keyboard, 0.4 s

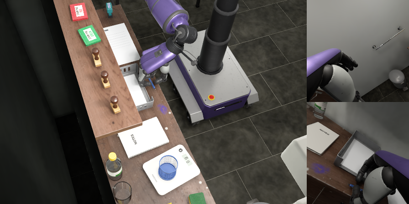R 47 1481 1048, -3 100 -4, -96 -4 -28, 3, tips 29 61 195, 33 104 198, 8 76 130, -17 70 116, -37 68 104. L 760 838 885, 0 100 0, -36 0 93, 168, tips 26 19 216, 37 -182 218, 7 -183 219, -22 -184 213, -49 -181 180. Camera 1506, 3 85 53, 100 -3 0

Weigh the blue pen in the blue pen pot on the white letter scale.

R> d1 f6 s2
